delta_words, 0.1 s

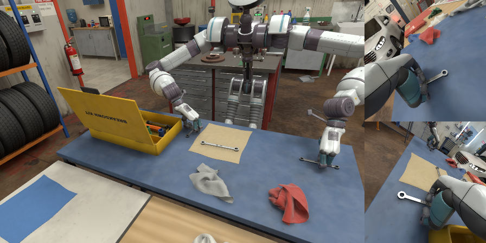R 11 669 1020, 1 100 0, 73 -1 -68, 10, tips 24 37 133, 26 79 135, 8 55 93. L 550 669 694, 0 100 -1, 42 1 91, 1, tips 25 -42 133, 27 -71 135, 9 -56 78. Base. Camera 668, -4 51 86, 100 7 0

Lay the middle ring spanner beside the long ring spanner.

R right 2 down 2 near 1 tipaway 0 close 6t500504500i500496501m500500500 L down 1 tipaway 0 close 1t500496499i500504499m500501501 B500500500
